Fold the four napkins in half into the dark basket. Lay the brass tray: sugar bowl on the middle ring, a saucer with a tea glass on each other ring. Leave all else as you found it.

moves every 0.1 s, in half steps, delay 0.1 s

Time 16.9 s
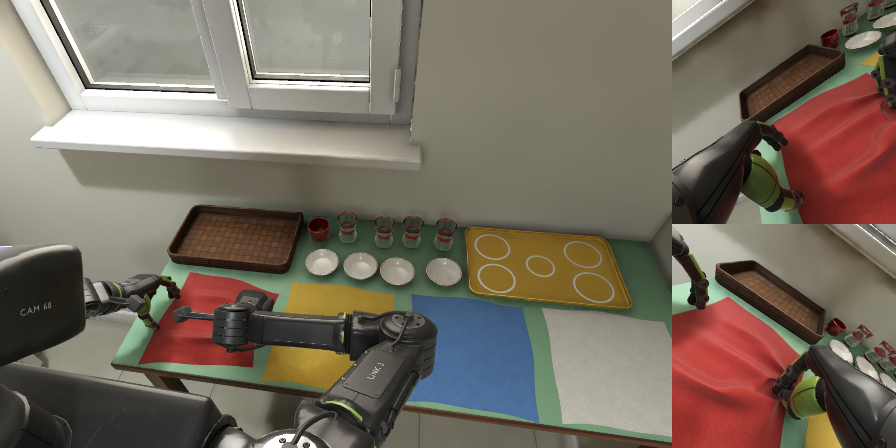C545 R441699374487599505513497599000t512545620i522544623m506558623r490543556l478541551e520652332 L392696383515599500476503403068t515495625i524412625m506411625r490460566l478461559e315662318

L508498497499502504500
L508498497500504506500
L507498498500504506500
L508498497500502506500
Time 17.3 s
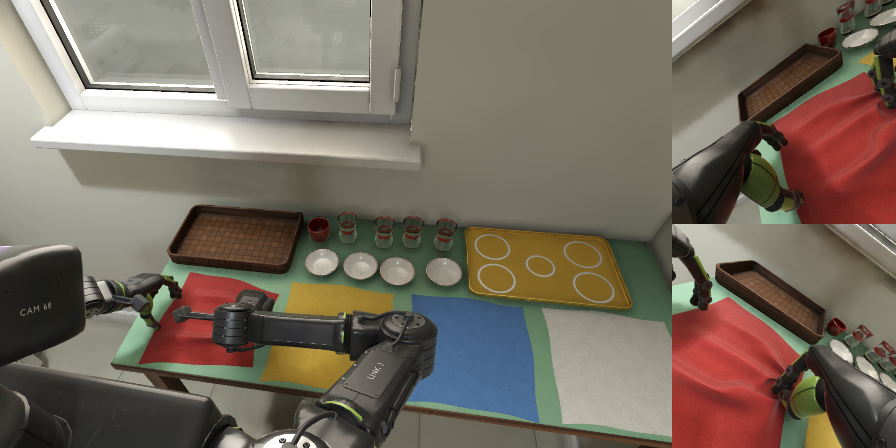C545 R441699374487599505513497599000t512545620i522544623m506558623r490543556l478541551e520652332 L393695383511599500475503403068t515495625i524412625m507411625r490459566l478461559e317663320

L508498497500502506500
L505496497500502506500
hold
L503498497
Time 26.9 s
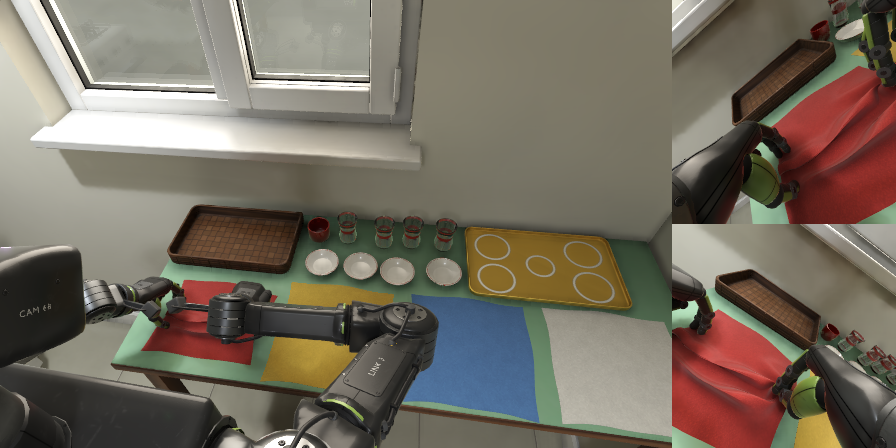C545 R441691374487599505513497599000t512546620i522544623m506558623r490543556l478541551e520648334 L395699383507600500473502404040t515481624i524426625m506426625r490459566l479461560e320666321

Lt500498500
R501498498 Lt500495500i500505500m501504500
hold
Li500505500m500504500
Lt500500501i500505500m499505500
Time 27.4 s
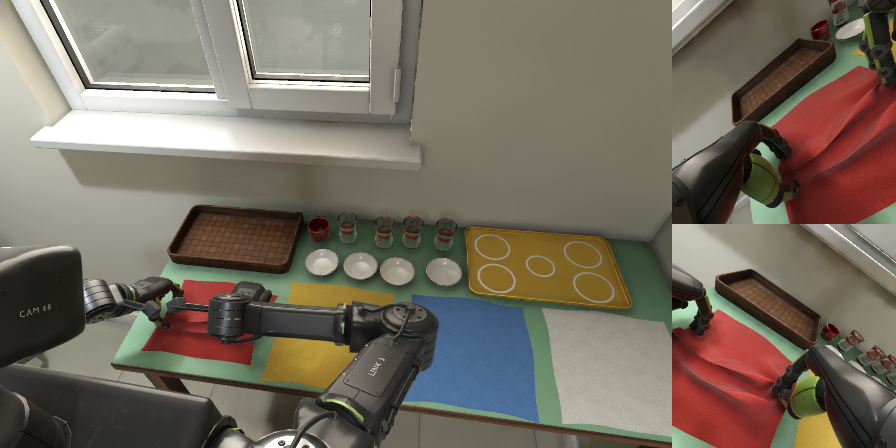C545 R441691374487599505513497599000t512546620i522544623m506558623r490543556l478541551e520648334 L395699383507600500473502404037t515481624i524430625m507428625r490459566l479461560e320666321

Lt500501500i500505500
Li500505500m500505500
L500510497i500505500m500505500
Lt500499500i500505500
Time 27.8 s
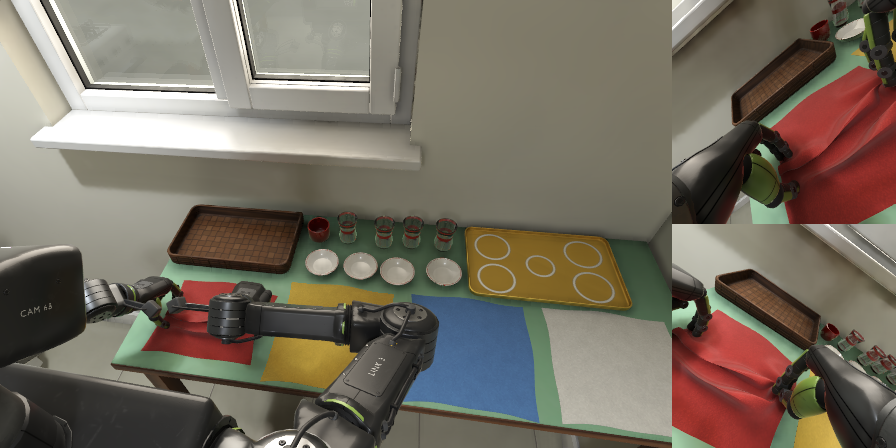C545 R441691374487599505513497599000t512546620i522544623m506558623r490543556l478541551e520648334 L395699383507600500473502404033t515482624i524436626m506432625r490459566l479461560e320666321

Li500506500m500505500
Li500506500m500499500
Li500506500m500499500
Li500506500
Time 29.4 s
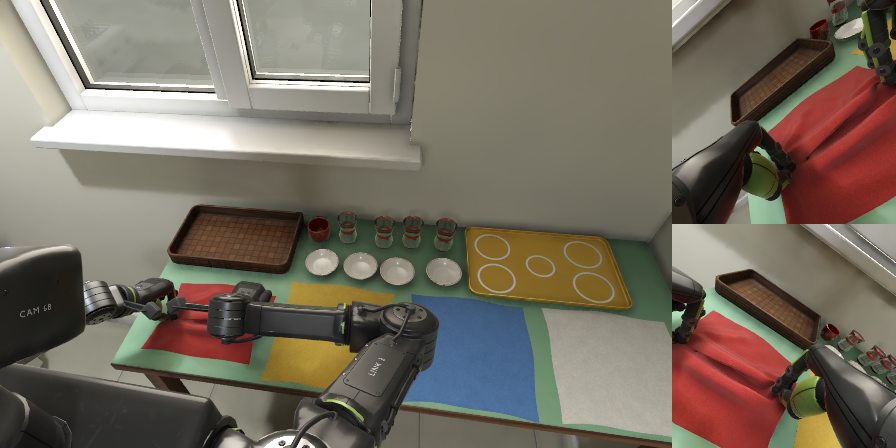C545 R441691374487599505513497599000t512546620i522544623m506558623r490543556l478541551e520648334 L395700382507600500473501404000t513462621i522457623m506449620r490459560l479461555e320667321

Lr500499497l500499498
Ll500499498
L500502500m499506498r499499498
R503496500 L500498500t505478490l500499499
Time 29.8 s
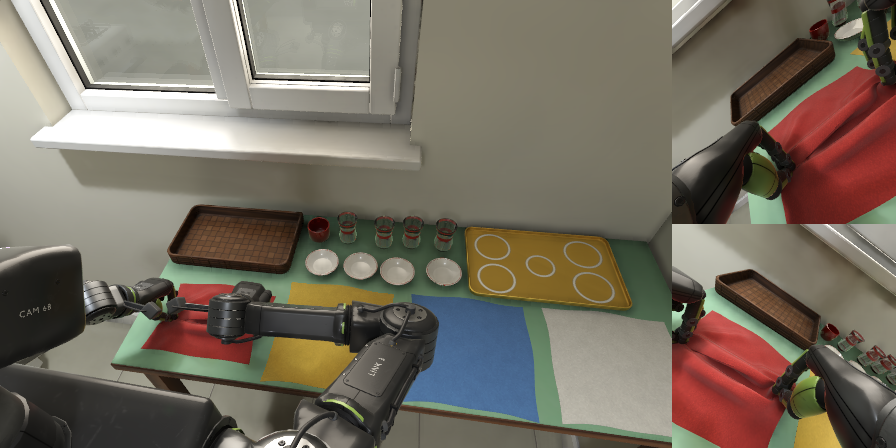C545 R441691374487599505513497599000t512546620i522544623m506558623r490543556l478541551e520648334 L395700382507600500473502404000t514462622i522456623m506449621r490458557l479460552e320667321

R501494498 L500490500r500499499
R501492498 L500482500l500499499
R500490497 L501476498m500506497
R501488498 L500472497
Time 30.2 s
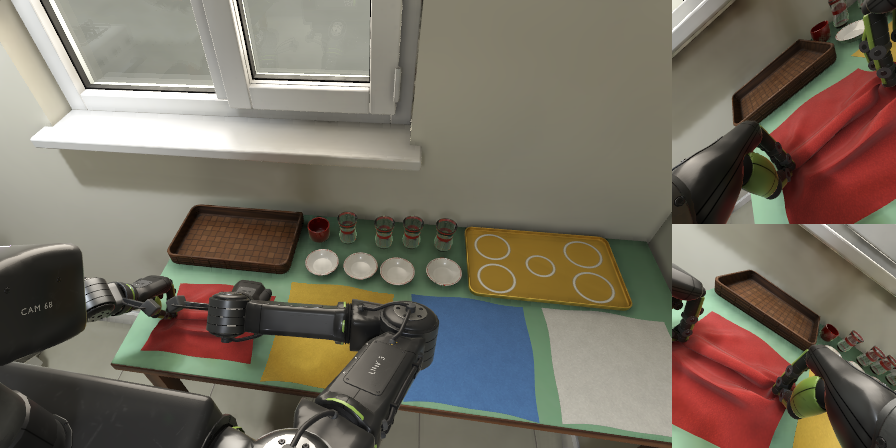C545 R441690374487599505513497599000t512546620i522544623m506558623r490543556l478541551e520648334 L395698383507600499473501404000t513461622i522456623m505450621r490457556l478458551e320666321

R501486498 L500468497
R501486498 L501468498
R501488498 L501470498
R501488498 L501472498
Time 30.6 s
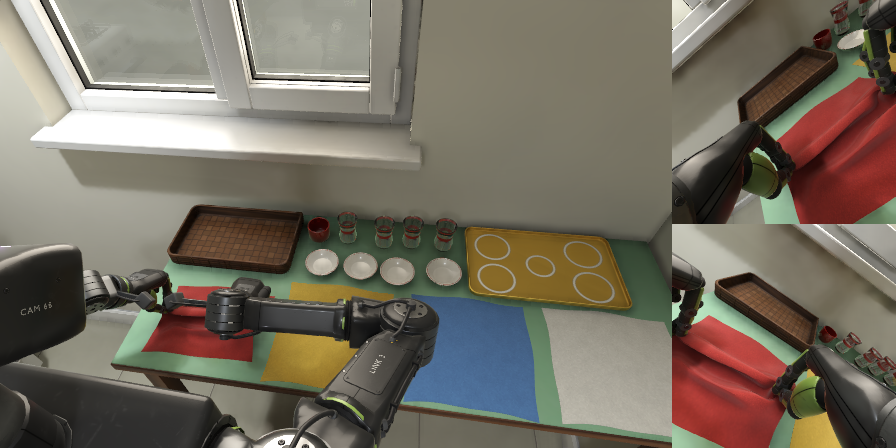C545 R441688374487599505513497599000t512546620i522544623m506558623r490543556l478541551e520647335 L395691383507600500473501404000t513461621i522456623m505450621r490457556l478458551e320665324

R501488498 L501472498
R501490498 L500478497
L501482498
R501496498
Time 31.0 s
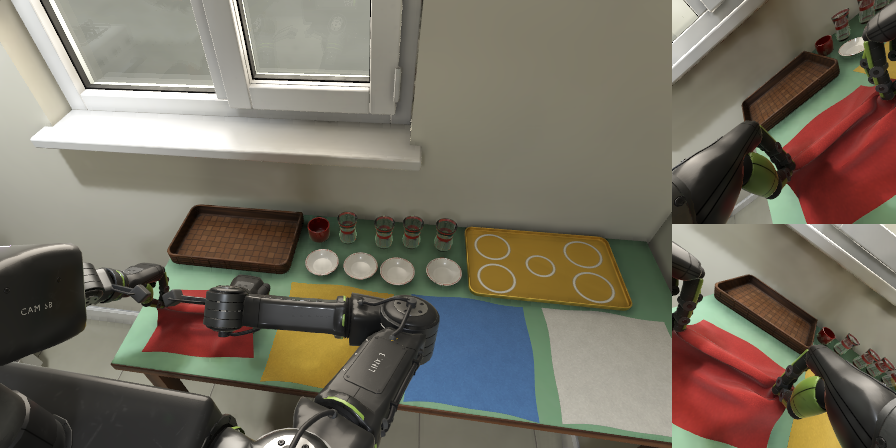C545 R441686374487599505513497599000t512546620i522544623m506558623r490543556l478541551e520646336 L395687383507600500473501404000t513461621i522456623m505450621r490457556l478458551e320664326

L501496498
hold
hold
hold
R501488496 L501486498
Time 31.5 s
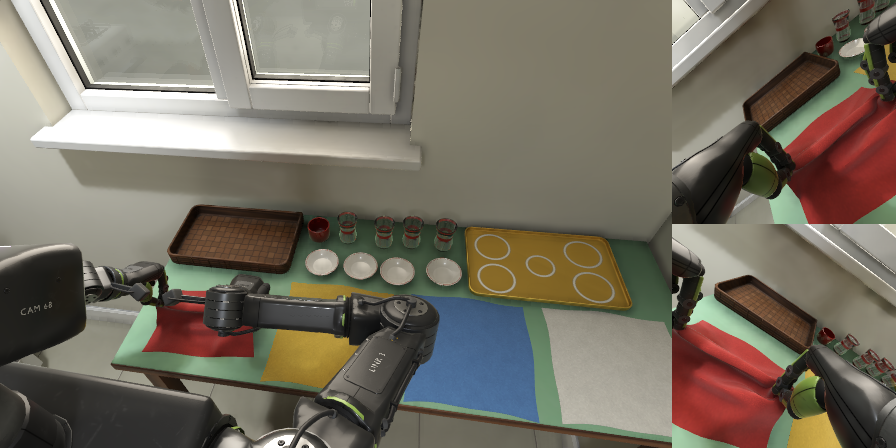C545 R441686374487599505513497599000t512546620i522544623m506558623r490543556l478541551e520646336 L395686383507600499473501404000t513461621i522456623m505450621r490457556l478458551e320663326

R503476497 L501474498
R501466498 L501466498
R500462500 L501464498
R500460500 L500460500
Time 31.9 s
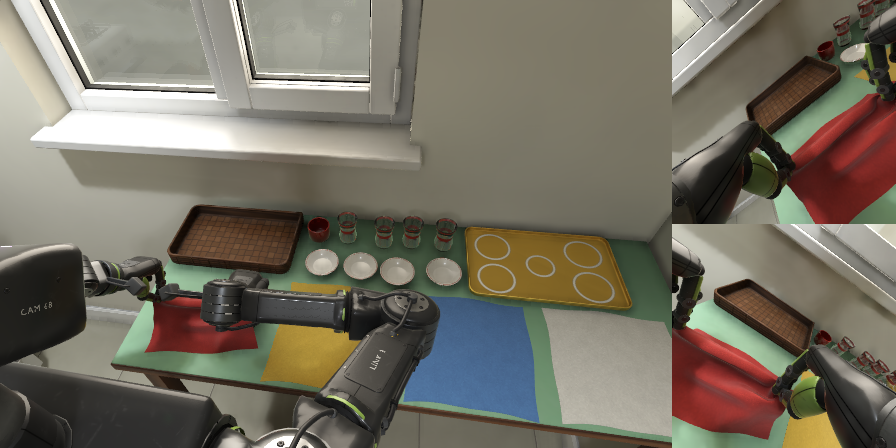C545 R441681374487599505513497599000t512546620i522544623m506558623r490543556l478541551e520643337 L395681383507600499473501404000t513461621i522456623m505450621r490457556l478458551e320662328

R503458500 L500456500
R502458501 L499456502
R503458503 L500458503
R503462503 L499462504
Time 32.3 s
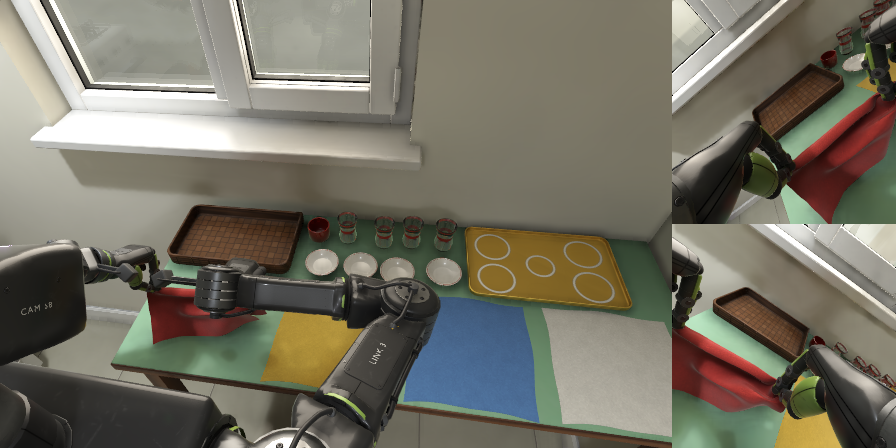C545 R441672375487599505513497599000t512546620i522544623m506558623r490543556l478541551e519639339 L394672383507600500473501404000t513461621i522456623m505450621r490457556l478458551e321660333

R502466504e495490506 L499466504
R501470508503500500500 L498470509503500500500
R500474516 L497474516504500498500
R500476524506500500500 L497476524505500497500
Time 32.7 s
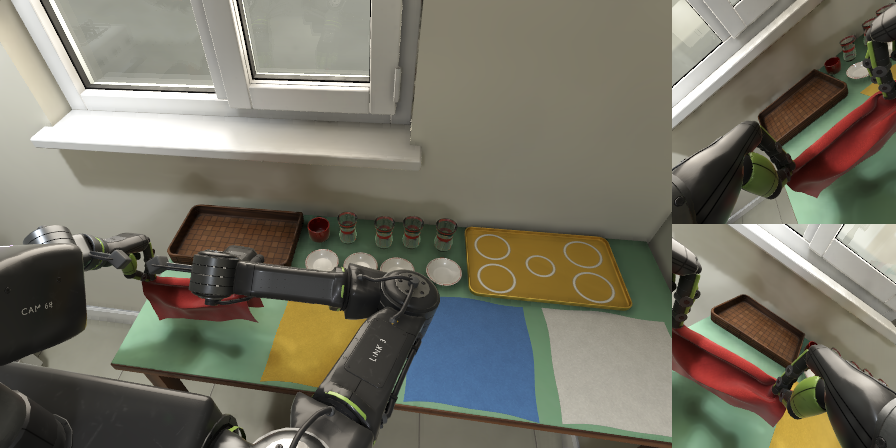C545 R441665376487599506513496599000t512546620i522544623m506558623r490543556l478541551e519636340 L394665386507600501473503404000t513460621i522456623m505450621r490457556l478458551e322658337

R501478533506500500500 L499478531507500498500t505479491
R500482537506500500500 L498482536506500500500
R500484540 L500484537506500500500
R498488538504500501500 L500488537506500500500t505479490
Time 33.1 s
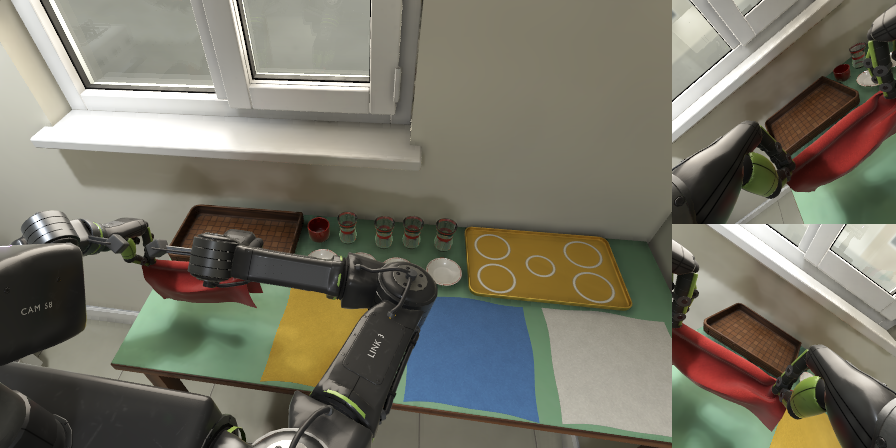C545 R441661384487599510513492599000t512546620i522544623m506558623r490543556l478541551e518633342 L393661393509600504473507404000t513460622i522456624m505449622r490457556l478458551e323656340

R498490536 L500490537504500498500i496512494m500507497
R501494530504500498500 L501492530504500498500
R500494524 L499494523t505478490
R501496511 L501496511
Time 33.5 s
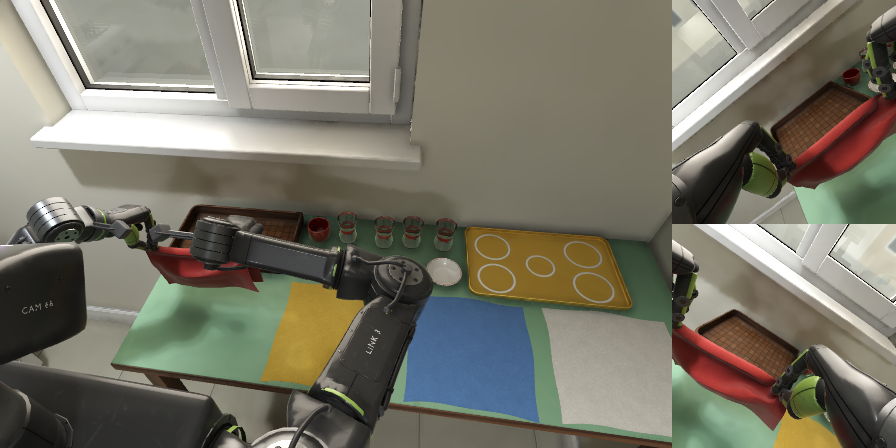C545 R440660392488599512513490599000t512546620i522544623m506558623r490543556l478541551e516631343 L393660401509599507473510404000t513460621i523457623m504450622r490457556l478458551e325655342

R502498501502500501500 Lm501507496
Li495510495
hold
L501498498
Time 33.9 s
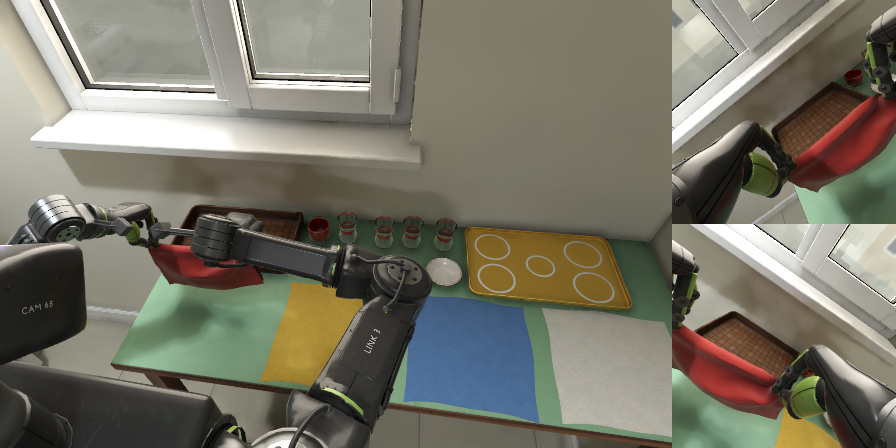C545 R440660393487598512513489599000t512546620i522544623m506558623r490543556l478541551e516631343 L393659402509599508473510404000t514459621i523457623m506450622r490457556l478458551e325655343

R501498498 Li495510495m499508496
hold
hold
hold
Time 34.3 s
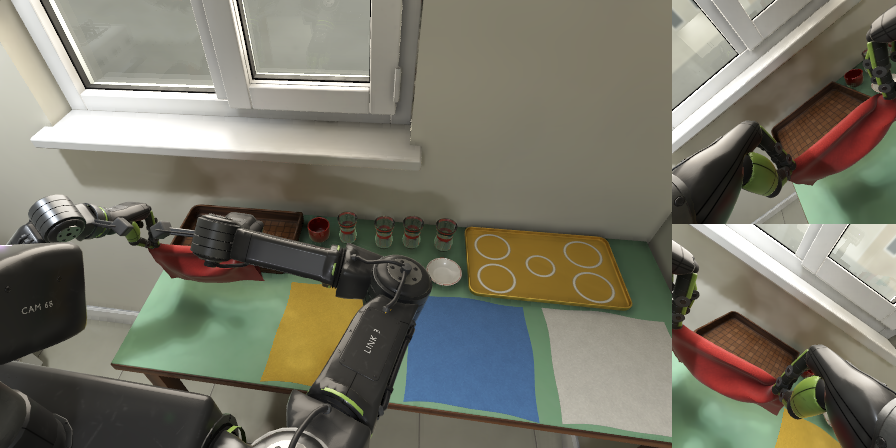C545 R440660393487598512513489599000t512546620i522544623m506558623r490543556l478541551e516631343 L393660402509599508473510404000t514459621i523457623m505450622r490457556l478458551e325655343

hold
hold
hold
hold
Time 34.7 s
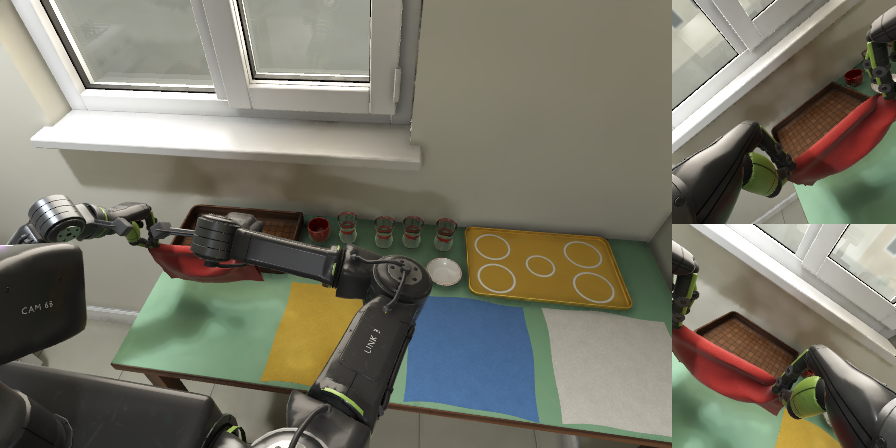C545 R440660393487598512513489599000t512546620i522544623m506558623r490543556l478541551e516631343 L393660402509599508473510404000t514459622i523456623m505450622r490457556l478458551e325655343

R503498505 L503498505
R504500517 L504500514
R504502522 L506500521
R506502521 L504502522
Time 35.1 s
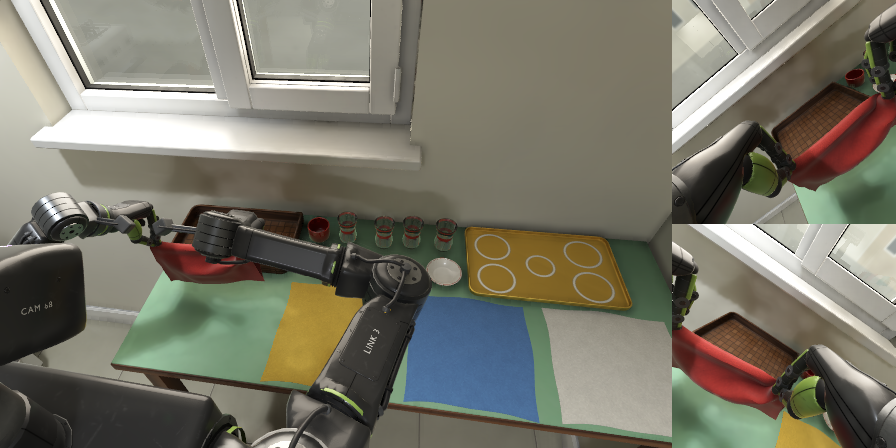C545 R440660396487598512513489599000t512546620i522544623m506558623r490543556l478541551e516630343 L393660405509599508473510404000t514459622i523456623m505450622r490457556l478458551e326655343

R506502521 L504502522
R504502522 L506504524
R504504525 L506504527
R506506527 L506504527
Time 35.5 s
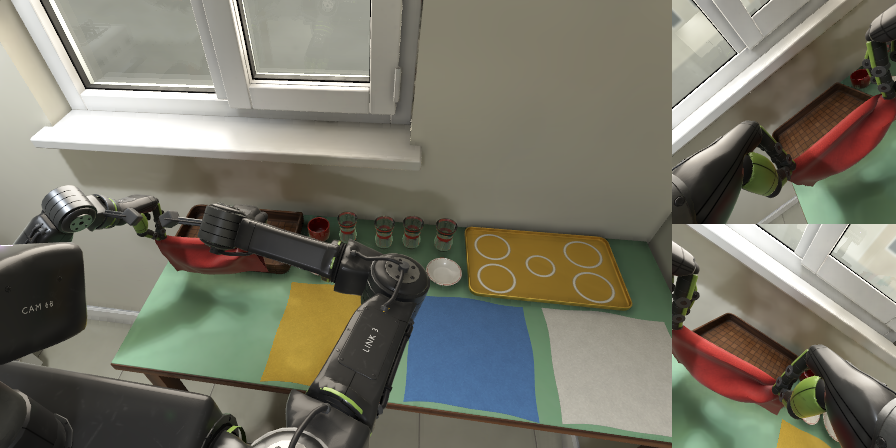C545 R441661402487598512513490599000t512546620i522544623m506558623r490543556l478541551e515630344 L394661410509599507473510404000t514459622i523456623m505450622r490457556l478458551e329656345

R506506527 L506506527
R506508527 L506508527
R506508527 L506506527
R507510528 L507506528
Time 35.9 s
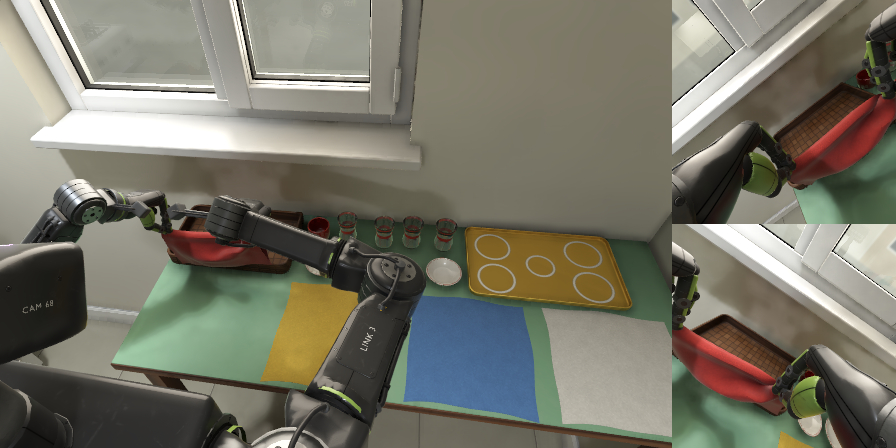C545 R442663408487598512513490599000t512546620i522544623m506558623r490543556l478541551e514630344 L395663417509599507473510404000t514459622i523456623m505450622r490457556l478458551e332656348

R506510529e490510502 L507510528
R506512529 L506514529
R507514528 L506514529
R509514529 L507514528
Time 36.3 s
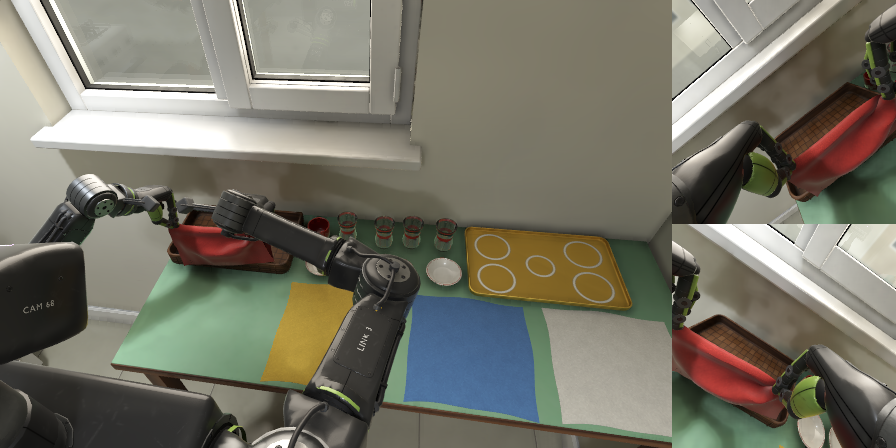C545 R443666415487598512513490599000t512546620i522544623m506558623r490543556l478541551e512632345 L396666424509599507473510404000t514459622i523456623m505450622r490457556l478458551e335656350

R509516529 L507516528
R507518528 L506520527
R506520524503500500500 L506520527503500500500
R506522524 L506520524506500500500
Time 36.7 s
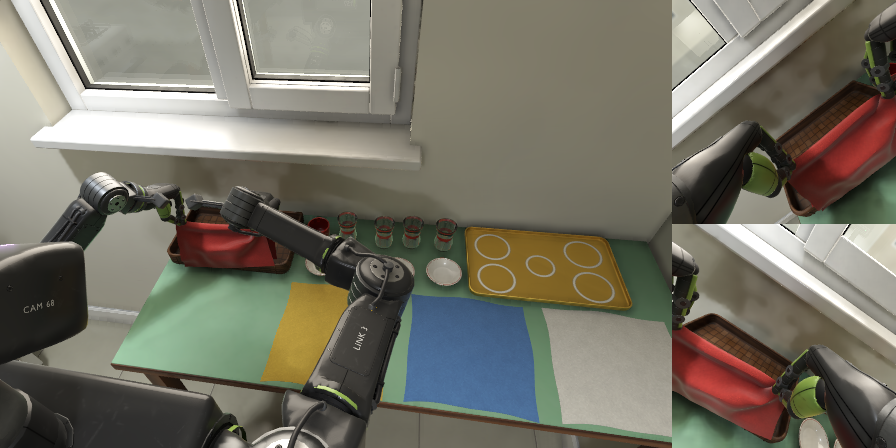C545 R445670422487598512513490599000t512546620i522544623m506558623r490543556l478541551e510633346 L397670430510599508473510404000t514459622i523456623m505450622r490457556l478458551e339657352

R507522522506500500500 L507522522
R507522522506500500500 L506524521504500498500
R506524521506500500500 L504524522504500498500
R506526521506500500500 L506526521506500500500
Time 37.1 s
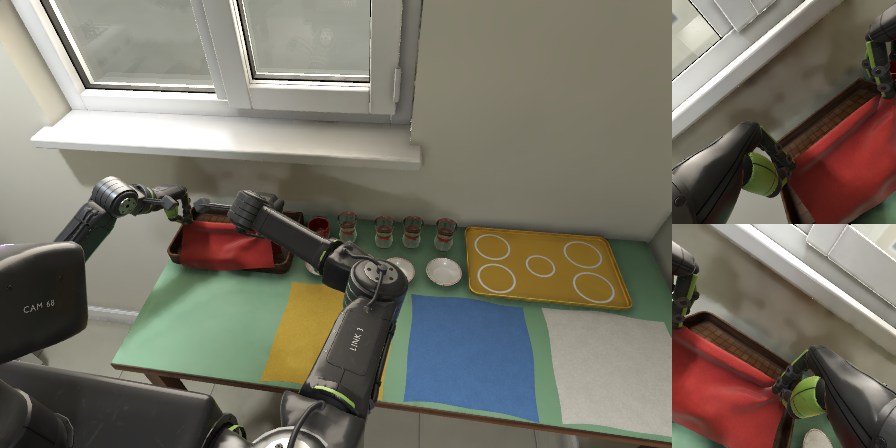C545 R446676427488598515513487598000t512546620i522544623m506558623r490543556l478541551e508635346 L398676436510599511473513405000t514459622i523456623m505450622r490457556l478458551e341658352

R506526521 L507526519506500500500
R506524521506500500500 L504524520504500498500
R504522520 L504522520504500498500
R507522519 L506522521
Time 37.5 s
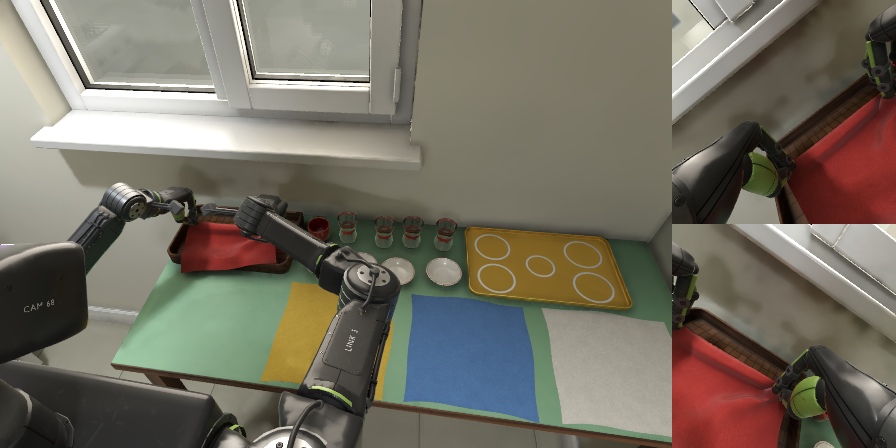C545 R447682433488598518513483598000t512546620i522544623m506558623r490543556l478541551e505637346 L399682441511598513473516405000t514459622i523456623m505450622r490457556l478458551e344660352

R507520519 L507520519
R507520519 L506518521
R504518520 L507518519
R505518518 L505518518
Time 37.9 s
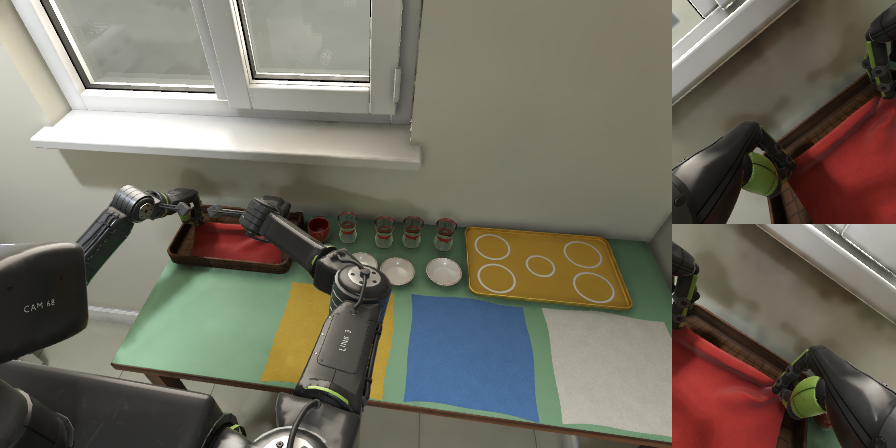C545 R448687438488598518513483598000t512546620i522544623m506558623r490543556l478541551e502639346 L400687447511598514473517405000t514459622i523456623m505450622r490457556l478458551e347661353

R505516518503500500500 L504516517
R505514518 L505514518
R505514515 L505514515
R504514514 L505514515
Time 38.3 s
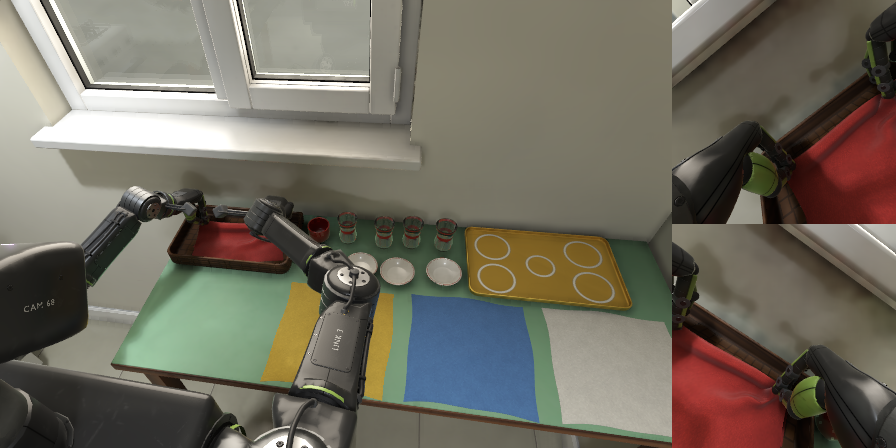C545 R448691442488597519513482598000t512546620i522544623m506558623r490543556l478541551e497640347 L401691451512598514473517405000t514459622i523456623m505450622r490457556l478458551e351660355

R507512514 L504512514
R504510511 L504510511
R503504505 L503504505
hold
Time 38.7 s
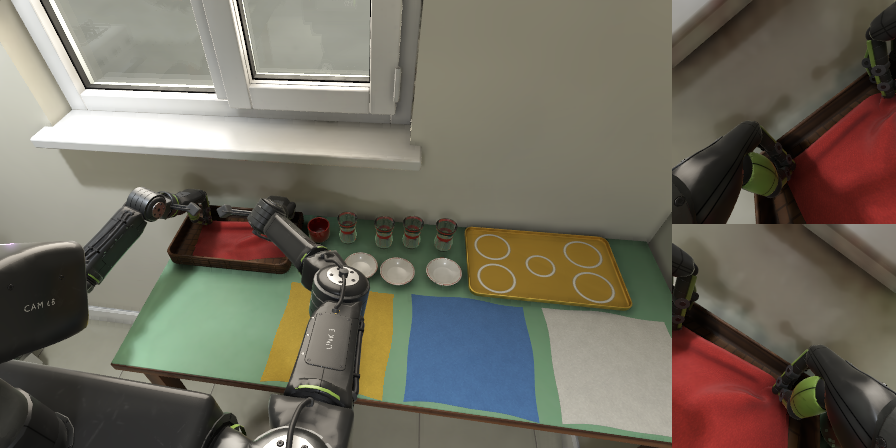C545 R449694445488597519513483598000t512546620i522544623m506558623r490543556l478541551e493640348 L402694454511598514473517405000t514459622i523456623m505450622r490457556l478458551e354660357

hold
hold
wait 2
R499490492 L499490492
R499484486 L498482485
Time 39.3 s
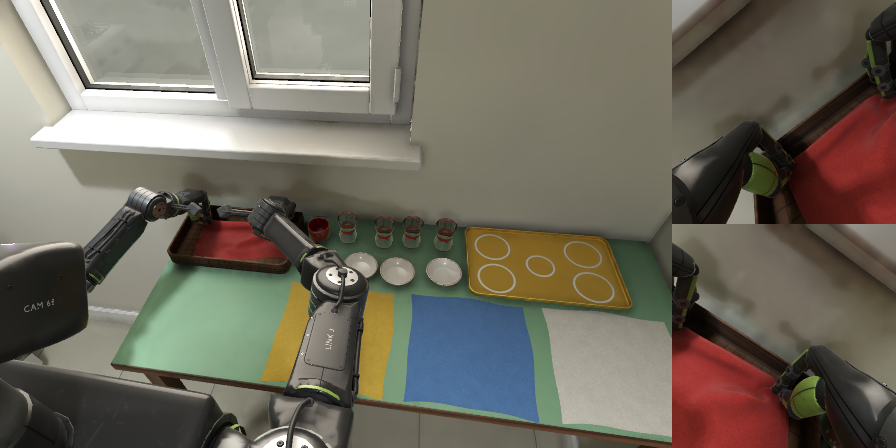C545 R449694446488597519513482598000t512546620i522544623m506558623r490543556l478541551e493640348 L402694454511598514473517405000t514459622i523456623m505450622r490457556l478458551e354660357

R497478482 L497478482
R499476480 L497476482
R497476479 L497474482
R497476479 L497474479e481494497
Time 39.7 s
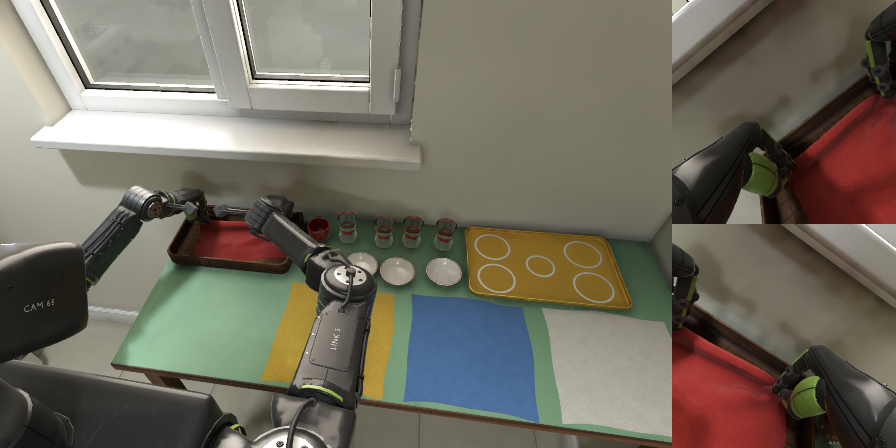C545 R448690442488597519513482598000t512546620i522544623m506558623r490543556l478541551e497640347 L401690451511598514473517405000t514459622i523456623m505450622r490457556l478458551e351660356

R497474479 L497474479
R496472478e513498498 L496472478
R496472478e513496498 L497472476
R496472475e513496498 L497470476
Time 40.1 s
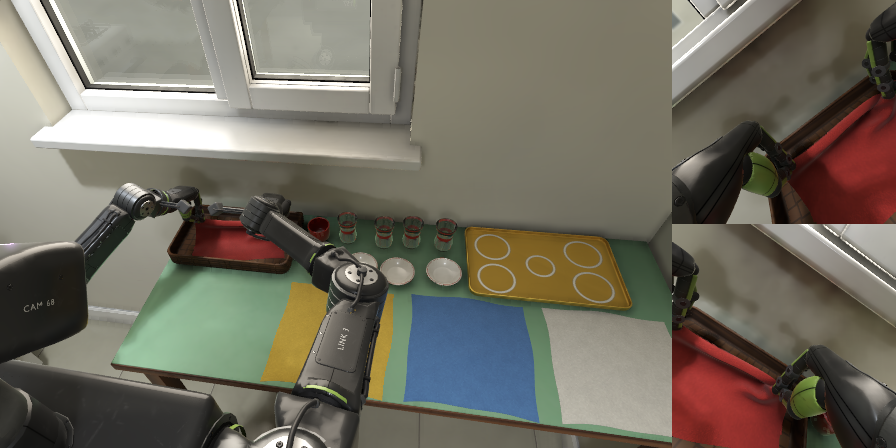C545 R448685438488597520513482598000t512546620i522544623m506558623r490543556l478541551e501638347 L400685447511598514473517405000t514459622i523456623m505450622r490457556l478458551e347659354

R498470475 L497468476
R498470475 L497466476
R496468475497500500500 L496468475
R496466475 L496466475499500502500
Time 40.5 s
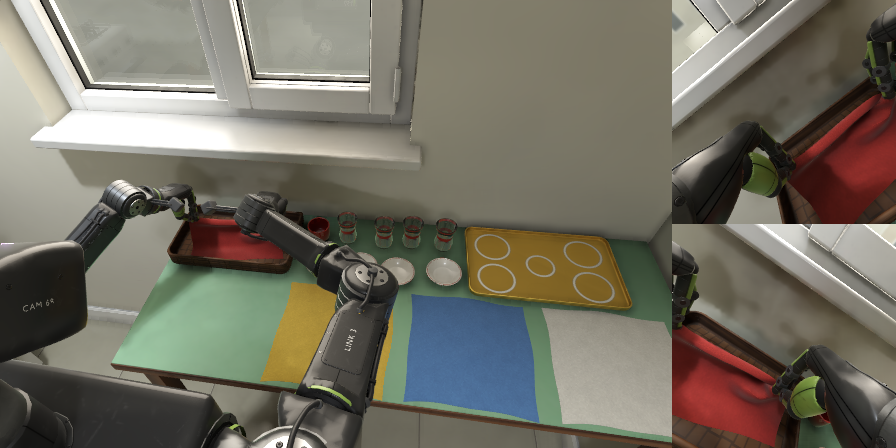C545 R446679433488597520513482598000t512546620i522544623m506558623r490543556l478541551e505637346 L399679442511598514473517405000t514459622i523456623m505450622r490457556l478458551e343659353

R496464475497500500500 L496464475496500502500
R497464473496500502500 L498462475
R498464475494500500500 L498462475496500502500
R498462475494500500500 L498462475496500502500
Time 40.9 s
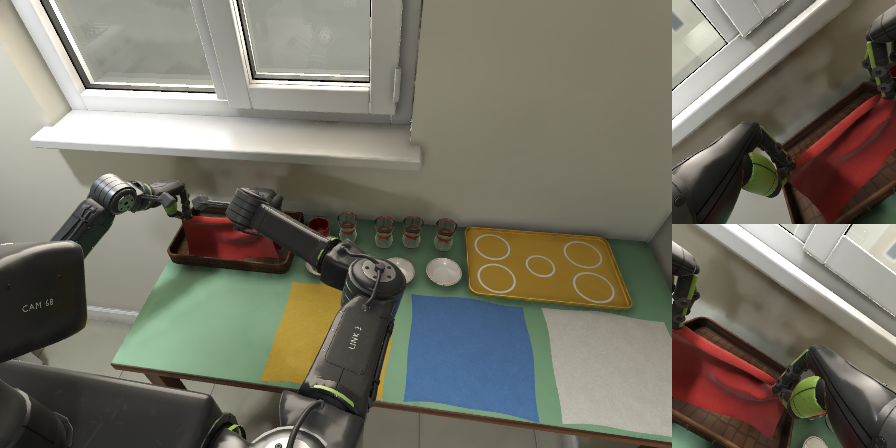C545 R445672428488598517513484598000t512546620i522544623m506558623r490543556l478541551e507634346 L398672437511599513473515405000t514459622i523456623m505450622r490457556l478458551e341657353

R497464473496500502500 L497464473496500502500
R495466472496500502500 L498466472494500500500
R497470470 L497468470
R497474470497500500500 L495472469497500500500
